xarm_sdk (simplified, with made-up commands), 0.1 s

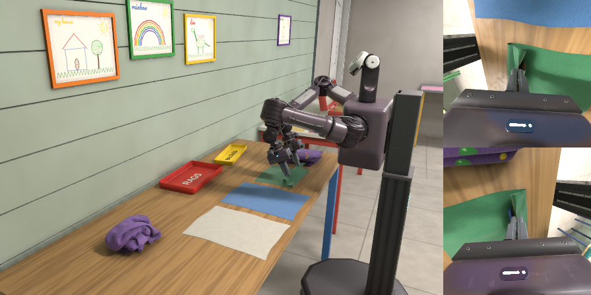R 366 -74 829, -45 9 -89, -89 0 45, 2. L 362 79 828, -44 -9 -89, 90 0 -44, 2. Base. Camera -196 1641 1486, 49 -82 -31, -86 -51 0
right.set_servo_cartesian([365.8, -73.9, 829.2, 153.1, 4.7, -92.3])
right.set_gripper_position(13)
left.set_servo_cartesian([362.2, 78.7, 828.0, -153.5, 4.6, 92.1])
left.set_gripper_position(13)
base.move(0.0, 0.0, 0.0)

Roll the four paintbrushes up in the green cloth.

right.set_servo_cartesian([370.7, -74.2, 826.8, 152.0, 4.6, -92.4])
right.set_gripper_position(0)
left.set_servo_cartesian([367.0, 79.0, 825.7, -151.9, 4.8, 92.5])
left.set_gripper_position(0)
base.move(0.1, 0.1, 0.0)
